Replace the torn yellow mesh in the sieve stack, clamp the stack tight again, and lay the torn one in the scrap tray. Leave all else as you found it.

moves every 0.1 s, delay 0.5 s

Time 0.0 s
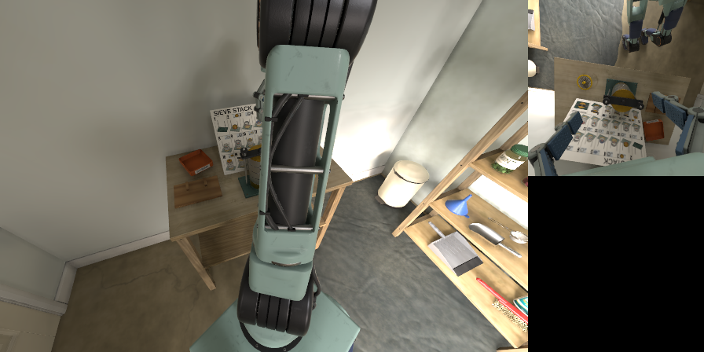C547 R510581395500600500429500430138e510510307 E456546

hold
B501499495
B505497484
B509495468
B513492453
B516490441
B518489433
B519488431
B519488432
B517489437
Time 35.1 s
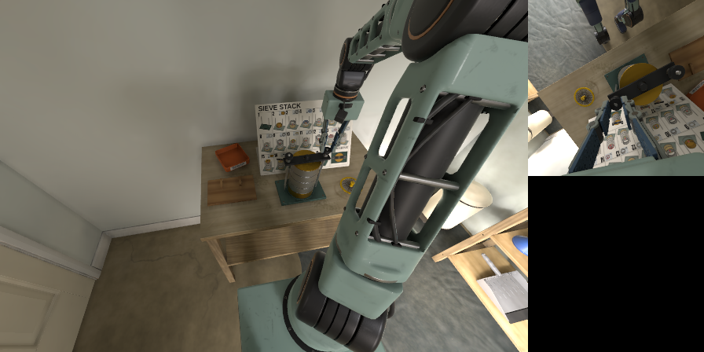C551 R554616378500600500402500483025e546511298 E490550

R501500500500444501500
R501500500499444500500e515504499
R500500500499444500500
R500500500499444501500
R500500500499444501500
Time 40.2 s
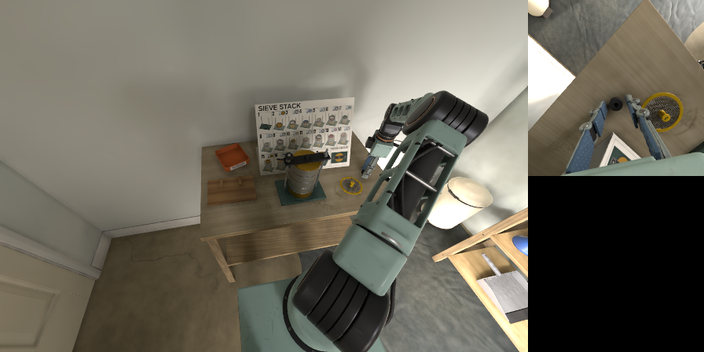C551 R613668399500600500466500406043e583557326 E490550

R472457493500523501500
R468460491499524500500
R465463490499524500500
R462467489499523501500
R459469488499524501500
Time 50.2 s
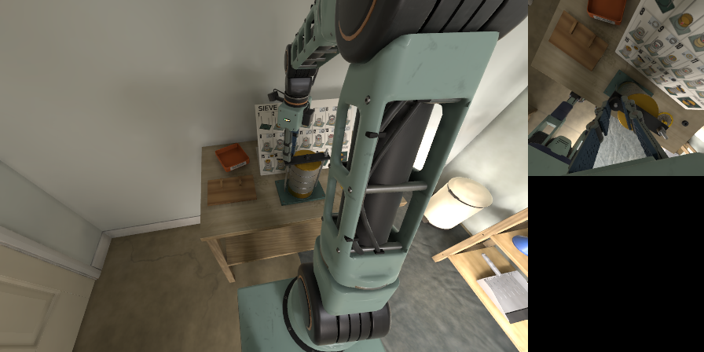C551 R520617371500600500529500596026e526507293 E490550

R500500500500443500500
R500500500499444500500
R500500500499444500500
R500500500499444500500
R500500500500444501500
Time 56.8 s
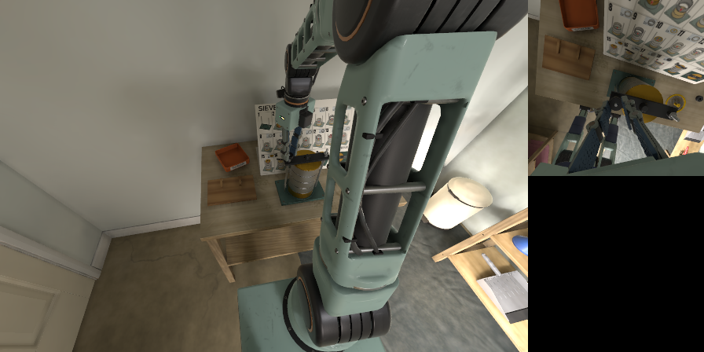C551 R520617371500600500575500566026e525507293 E490550

R500500500499443500500
R500500500499444500500
R500500499500443500500
R500500499500445500500
R500500499499444500500
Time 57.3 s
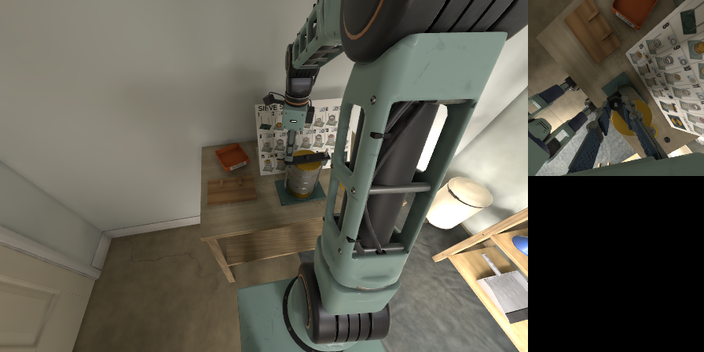C551 R520617371500600500498500600026e528507293 E490550

R500500499499444500500
R500500499499443500500
R500500499500444500500
R501500499500445500500
R501500499499444500500
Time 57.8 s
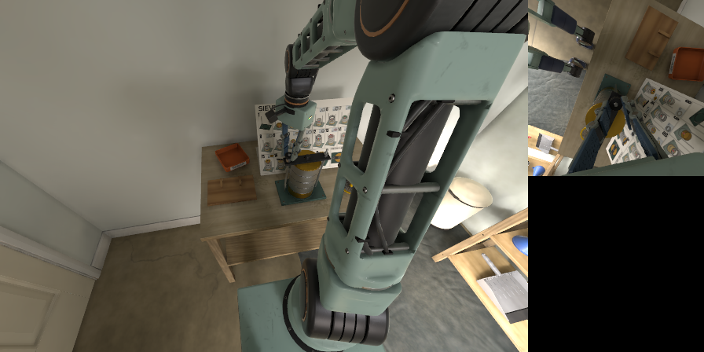C551 R520617371500600501412500548026e531507293 E490550

R501500499499443500500
R501500499500444500500
R501500499500444500500e510501502
R501500500500444500500
R501500500500444500500
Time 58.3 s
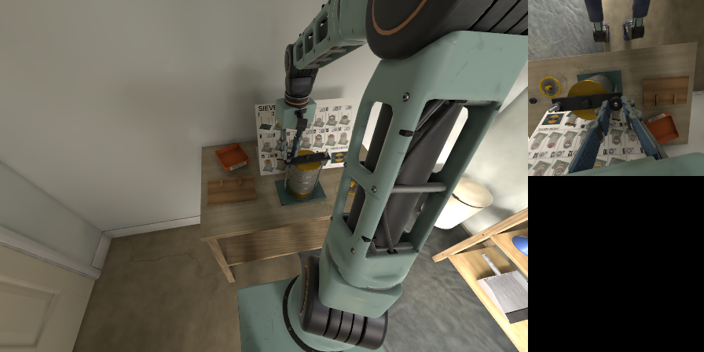C551 R520617371500600500415500447025e534508294 E490550

R501500500500444500500
R501500500500444500500
R501500500500444500500
R501500500500443500500
R501500500500444500500
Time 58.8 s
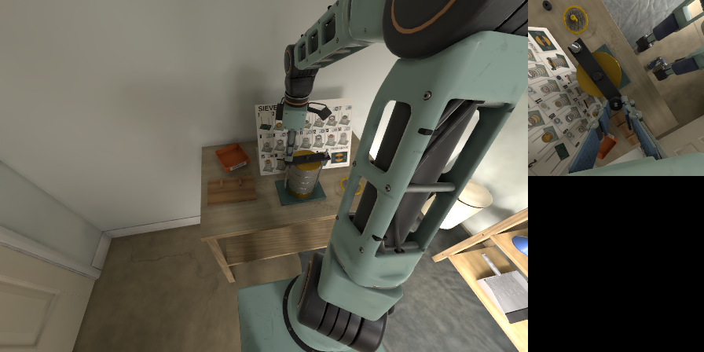C551 R520617371500600500505500400025e538508294 E490550

R501500500500448500500
R500500500500466500500
hold
hold
R500500500500500500500
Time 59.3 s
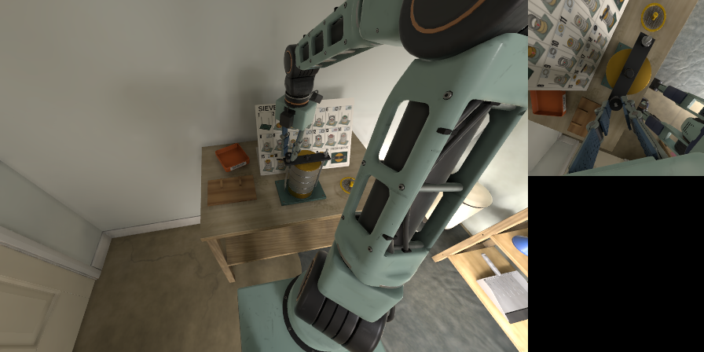C551 R520617371500600500589500455025e542509295 E490550

R500500500500500500517
hold
hold
hold
R500500500500504500500
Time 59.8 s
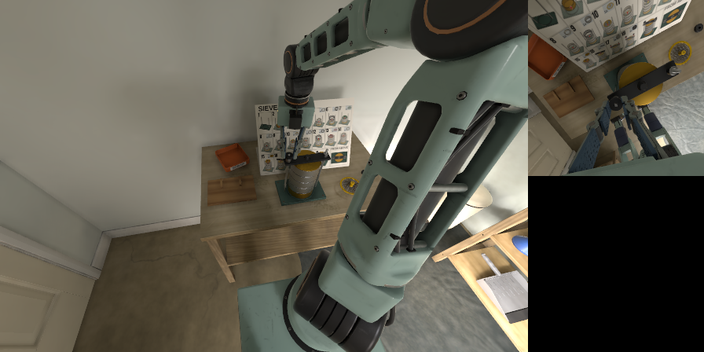C551 R520617371500600500600500494025e544509295 E490550

R500500500500523500500
R500500500500544500500
R500500500500554499500
R500500500500556499500
R500499501500556500500
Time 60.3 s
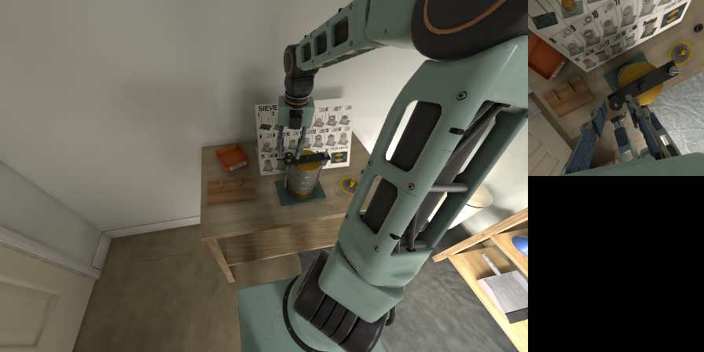C551 R520617371500600500600500491042e544509295 E490550

R500500500500557500500
R500500500500556500500
R500500500500555500500
R500500500500556499500
R500500500500556499500
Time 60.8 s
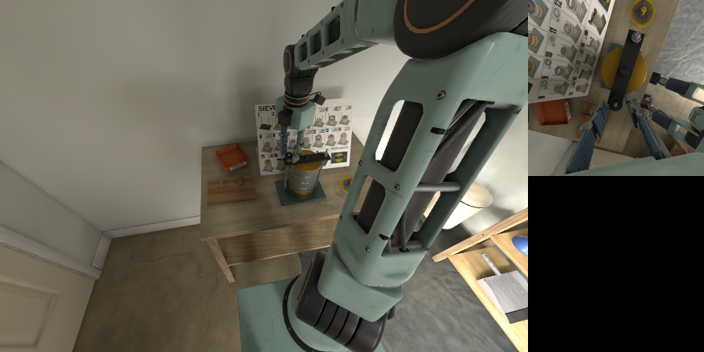C551 R520617371500600500551500414042e539508294 E490550

R500500500500557500500e497500499
R500500500501557500500
R501500500500557500500
R499500500500556500500
R500500500500556500500
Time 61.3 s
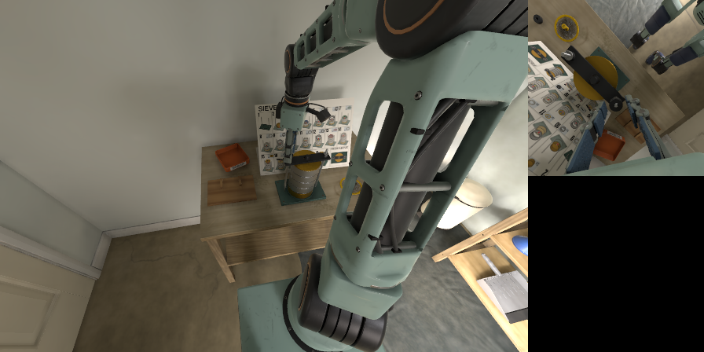C551 R520617371500600500450500413042e534508294 E490550

R500500500500555500500
R500500500500555500500
R500500500500557500500
R500500500500557500500
R500500500500556499500
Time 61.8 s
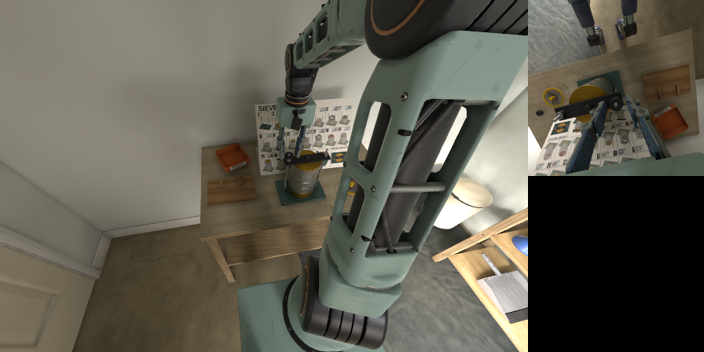C551 R520617371500600500400500502042e532507293 E490550

R500500500500556499500
R500500500500556500500
R500500500500557500500
R500500500500556500500
R500500500501555500500
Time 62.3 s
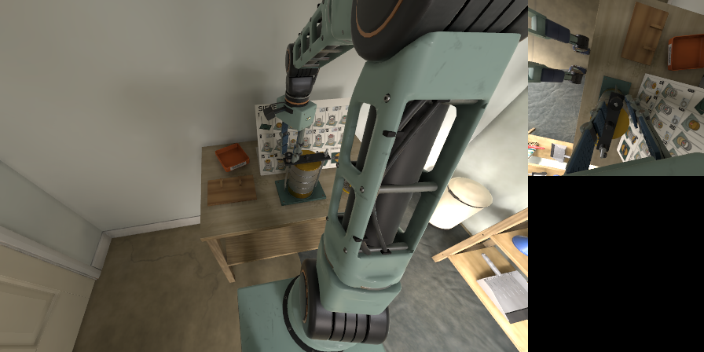C551 R520617371500600500452500588042e529507293 E490550

R500500500501553499474
R500500500500533499500
R500500500500512500500
hold
R500500500500500500500
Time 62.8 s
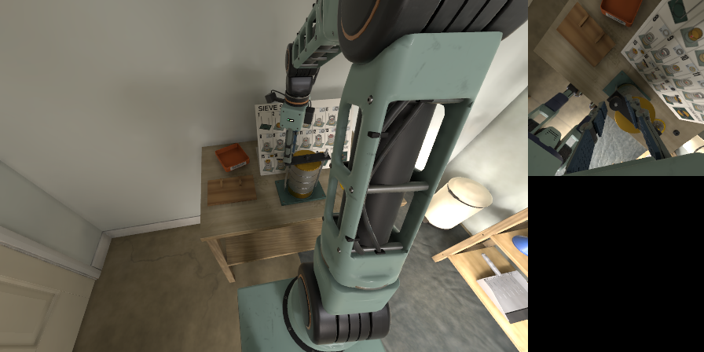C551 R520617371500600500552500585042e526507293 E490550

hold
R500500500500496500500
R500499500500476500500e506500500
R500499500500455500500
R500499500500446500500
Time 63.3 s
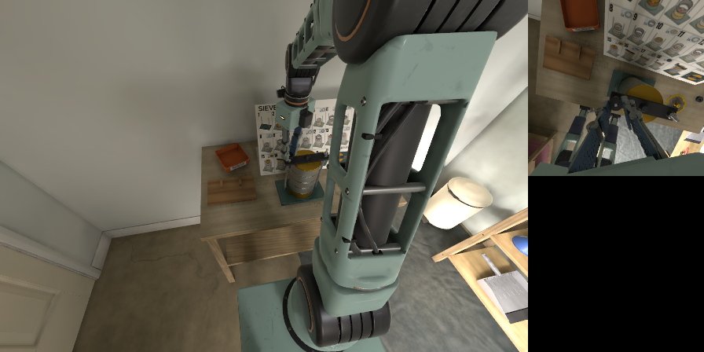C551 R520617371500600500575500566025e525507293 E490550

R500499500500444500500
R500499500499444500500
R500499500499443500500
R500499500499444500500
R500499500499443500500
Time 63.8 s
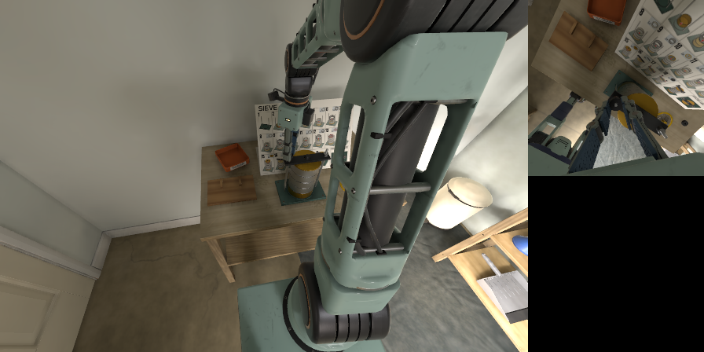C551 R520617371500600500529500596025e527507293 E490550

R500500500499443500500
R500499499499444500500
R500499499500444500500
R500499499500444500500
R500499499499443500500
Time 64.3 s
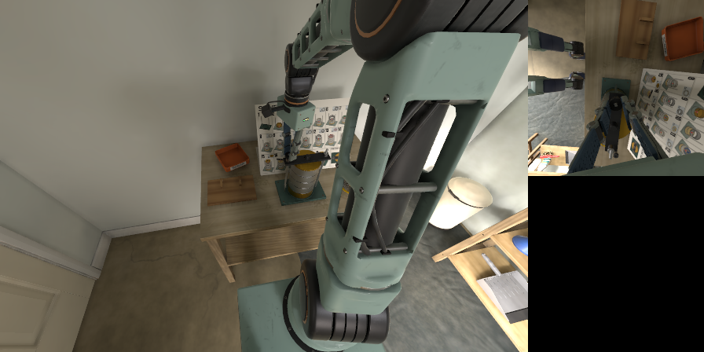C551 R520617371500600500431500572025e530507293 E490550

R501499499499444500500
R501499499499444500500
R501499499499444500500e510501502
R501499499500444500500
R501499500499444500500
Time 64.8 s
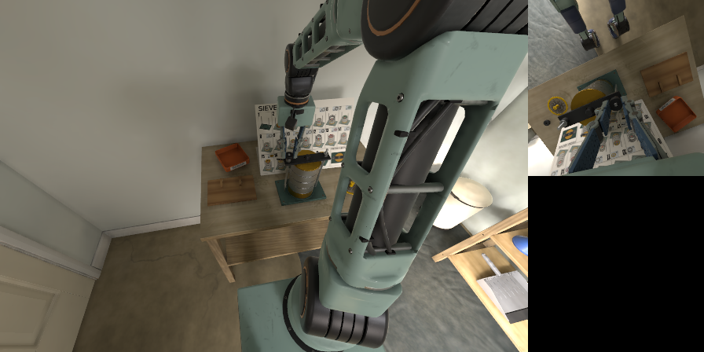C551 R520617371500600500403500475025e532507293 E490550

R501500500499444500500
R501500500500444500500
R501500500500444500500
R501500500499444500500
R501500500499445500500
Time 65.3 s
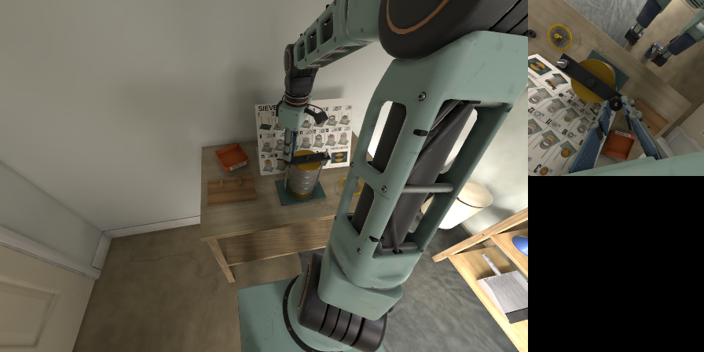C551 R520617371500600500474500403025e536508294 E490550

R501500500500444500500
R501500500500444500500
R501499500500448500500
R501499500500467500500
R500500500500488500500
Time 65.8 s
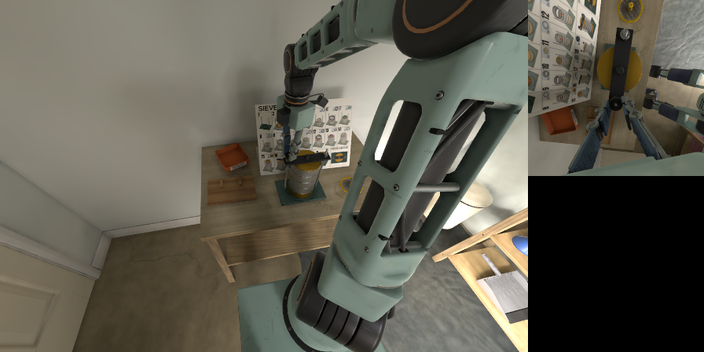C551 R520617371500600500578500438025e540509295 E490550

hold
hold
R500500500500501500518
hold
hold
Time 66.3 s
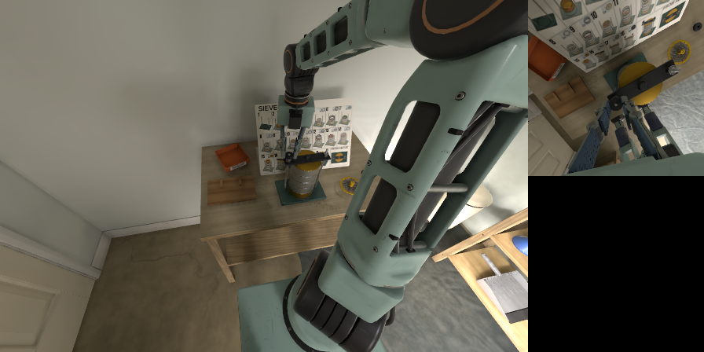C551 R520617371500600500600500494025e543509295 E490550

R500500500
R500500500500504500500
R500500500500523500500
R500500500500544500500
R500500500500554500500
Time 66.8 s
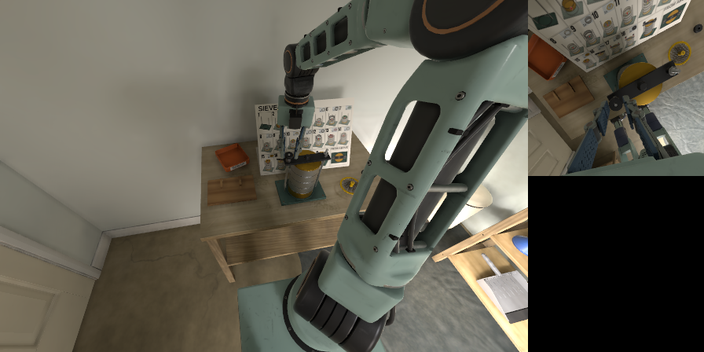C551 R520617371500600500600500494043e543509295 E490550

R500499500500556500500
R500499500500556500500
R500500500500556500500
R500500500500556500500
R500500500500556499500
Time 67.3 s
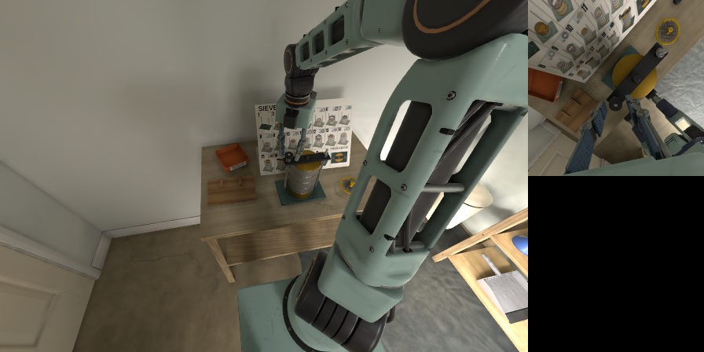C551 R520617371500600500582500442043e540509294 E490550

R500500500500557499500
R499500500500557500500
R500500500500556500500
R500500500500556500500e498500500
R500500500500556500500
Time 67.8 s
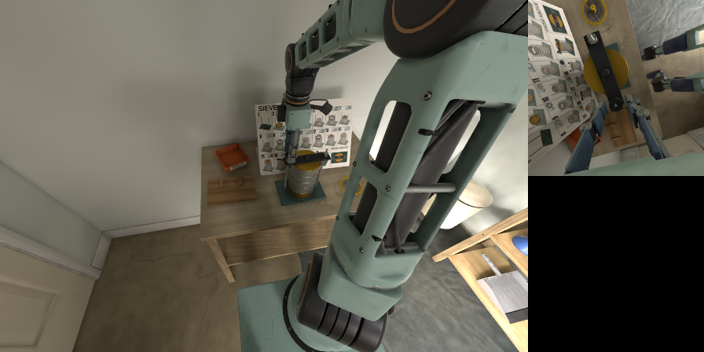C551 R520616371500600500491500400043e536508294 E490550

R501500500500556500500
R500500500500556500500
R500500500500557500500
R500500500500557500500
R500500500500556499500
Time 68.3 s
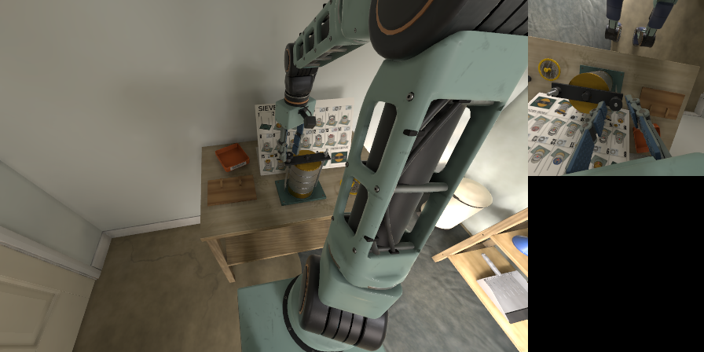C551 R520616371500600500408500460043e533508293 E490550

R499500500500556499500
R499500500500557500500
R500500500501557500500
R500500500501555500500
R500500500500555500500
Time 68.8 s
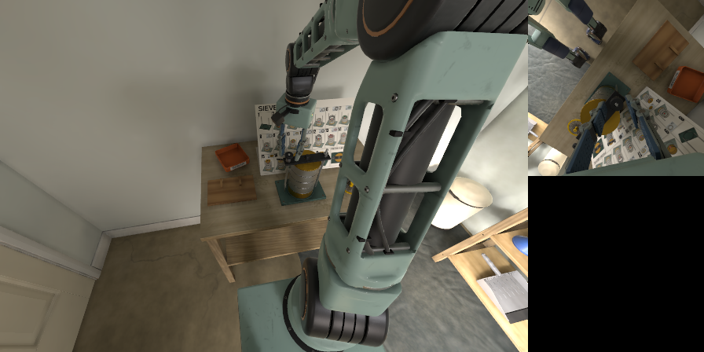C551 R520616371500600500420500560043e530507293 E490550

R500500500500556500500
R500500500500557500500
R500500500500552500473
R500500500500532499500
R500500500500511499500
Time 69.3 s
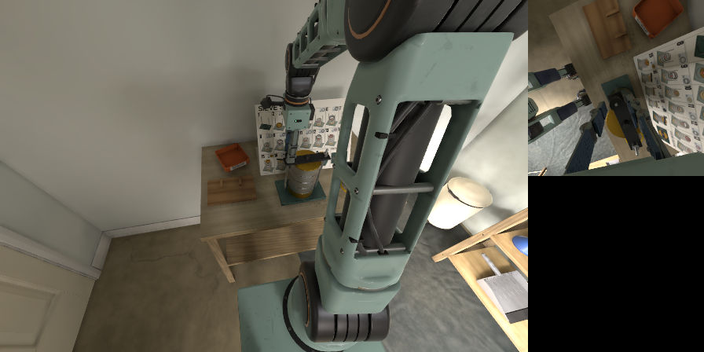C551 R520616371500600500513500599043e527507293 E490550

hold
hold
hold
R500500500500496500500
R500500500500477500500
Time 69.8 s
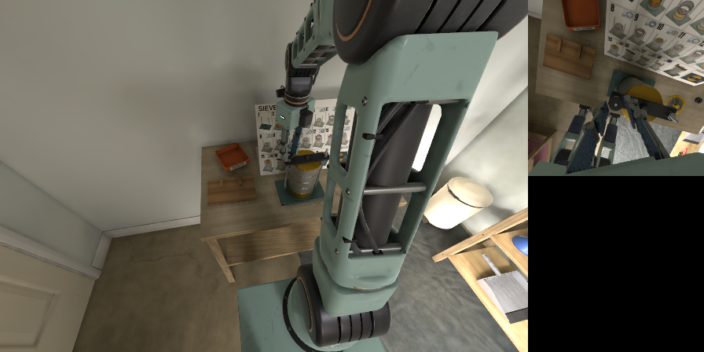C551 R520617371500600500575500566026e525507293 E490550

R500500500500455501500
R500500500500445501500
R500500500500444500500e508500501
R500500500499444500500
R500500500499444500500
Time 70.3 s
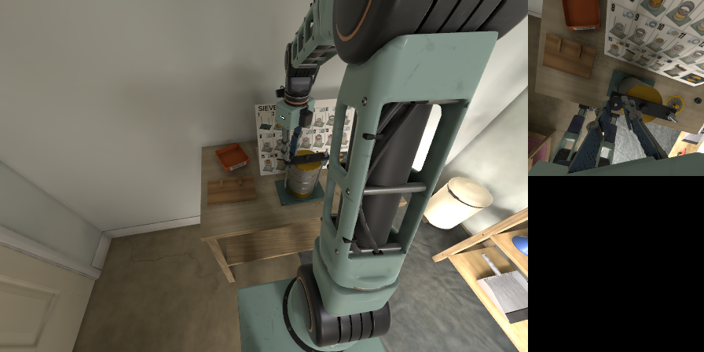C551 R520617371500600500565500576025e525507293 E490550

R500500500499444500500
R500500500499444500500
R500500499499444500500
R500500499499444500500
R500500499499443500500
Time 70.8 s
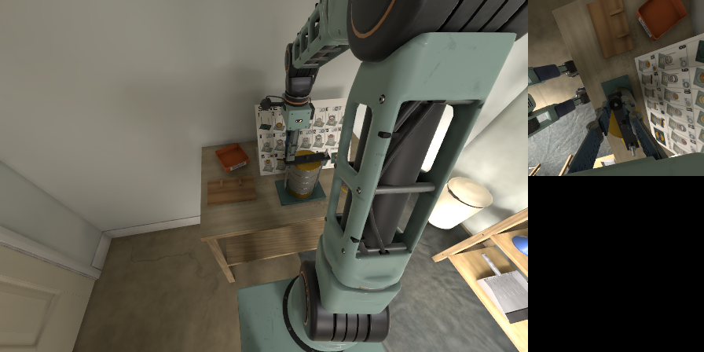C551 R520617371500600500467500594025e529507293 E490550

R500500499499444500500
R500500499499443500500
R501500499499443500500
R501500499499445500500
R501500499500444500500
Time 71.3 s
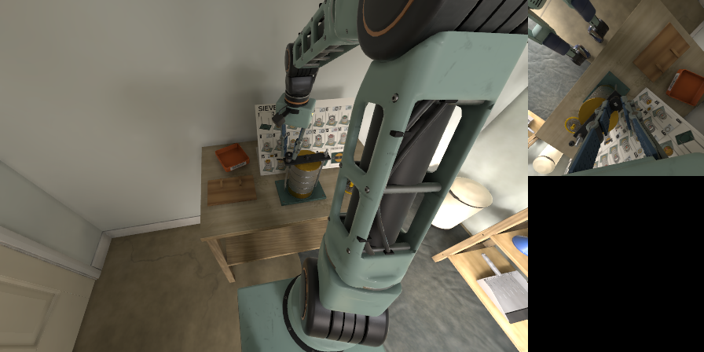C551 R520616371500600500402500518025e531507293 E490550

R501500499500443500500
R501500499499444500500e509502502
R501500500499444500500
R501500500500444500500
R501500500500444500500
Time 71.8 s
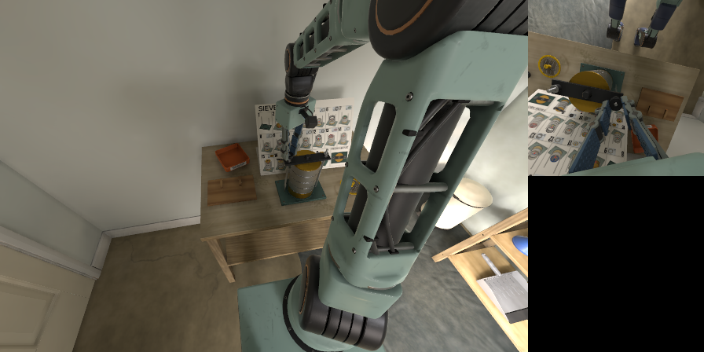C551 R520616371500600501437500423025e534507293 E490550

R501500500500444500500
R501500500500444500500
R501500500500443500500
R501500500500443500500
R500499500500448500500e512503502
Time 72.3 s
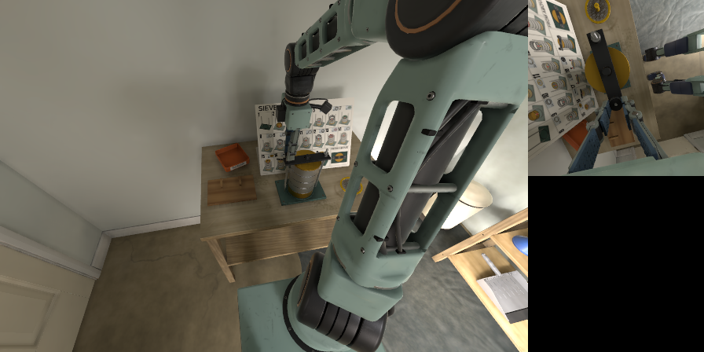C551 R520616371499600500536500407025e538508294 E490550

R500497500500467500500
R500496501
R500497501
R500499500500500500500
hold
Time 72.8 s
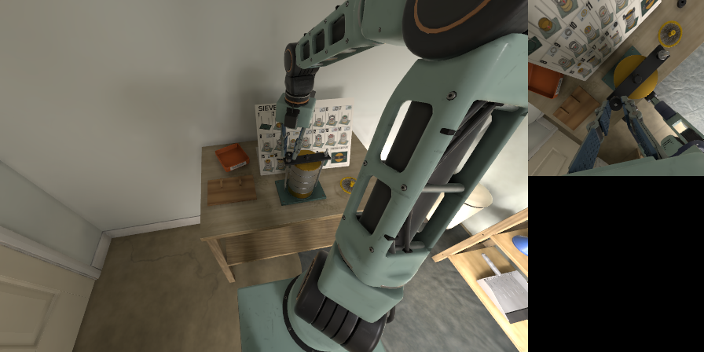C551 R520616371500600500599500490025e543509295 E490550

hold
R500490500500503500500
R498482500500509500500
R490484496500527499500
R480494490500544499500
R469508485500551500500
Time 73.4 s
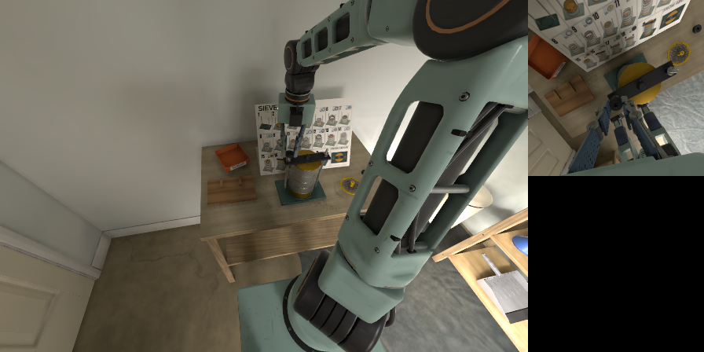C551 R520615371500600500600500494025e544509294 E490550

R463521482500552500500
R462529483500552500500
R463533483500552500500
R465536483500553500500
R468538485501553500500
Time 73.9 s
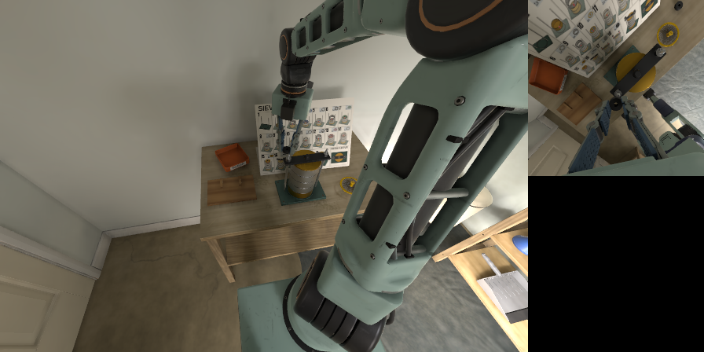C551 R514610368500600500586500448025e537507290 E490550

R470541487501553501500
R472544487501553501500
R477545489500552500500
R480548490500553500500
R485548493501553500500
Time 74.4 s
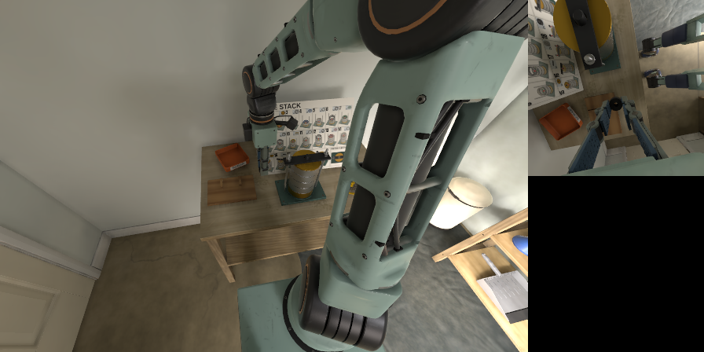C551 R494627359501600500504499400025e529509297 E490550

R491546495501550500500
R496537497501535501500
R499525500501517501500
R500516500
R500511500
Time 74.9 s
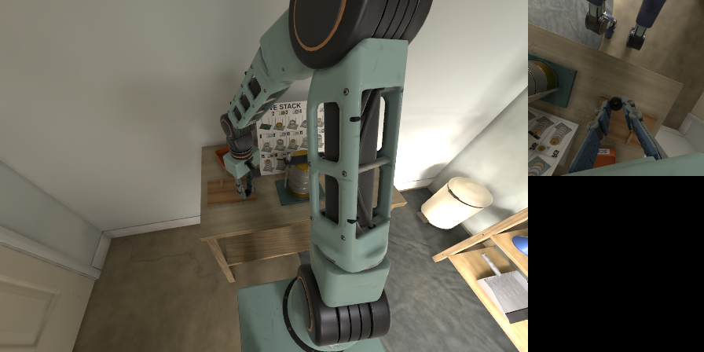C551 R481652353501600499419500441025e515516310 E490550

R500506500500500500500
hold
hold
R500501500500500500518
hold
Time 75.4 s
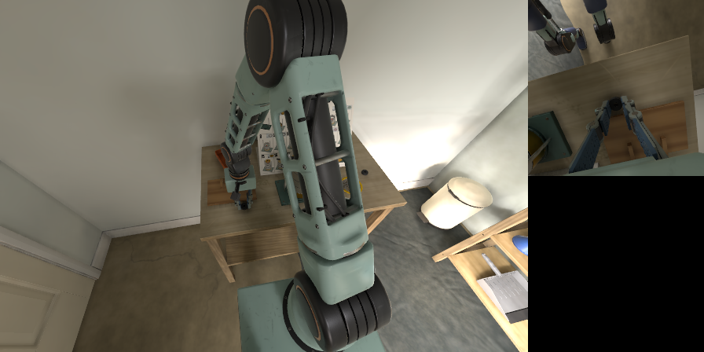C551 R480668352500600500402500481025e507523316 E490550

hold
hold
hold
hold
R500493500
